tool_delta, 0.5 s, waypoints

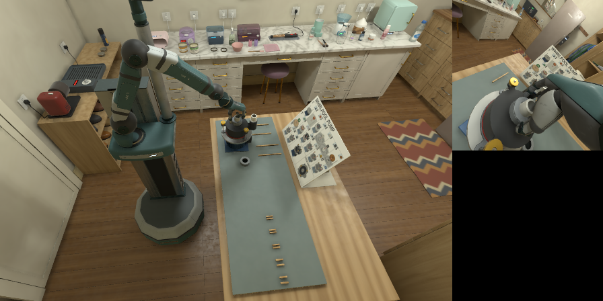R 56 832 884, 0 100 0, 97 0 23, 37, tips 6 11 125, 24 79 126, 6 45 69. Base. Camera 1921, 0 78 63, 100 0 0

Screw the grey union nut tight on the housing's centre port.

R500500501500500500479t492516501i508484499m500500500 B500500500
